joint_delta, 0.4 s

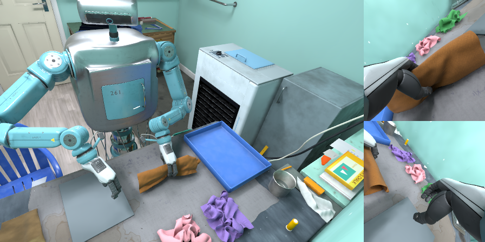R joints 58 57 -64 122 40 -62 46, 489 -197 133, 8 3 -100, 94 34 9, 45, tips 15 17 124, 21 76 125, 4 77 125. L joints 26 16 -53 111 -11 -82 55, 463 63 32, 16 0 -99, -99 1 -16, 16, tips 14 -31 123, 21 -62 125, 4 -63 125. Torso joints 318. Base. Camera 945 -253 814, -62 46 -64, 53 84 9

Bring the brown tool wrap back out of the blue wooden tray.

R500500500500500500500501t500500500i500500500m500500500 L515485519465560482476485t502488497i500508497m500503499 B500500500
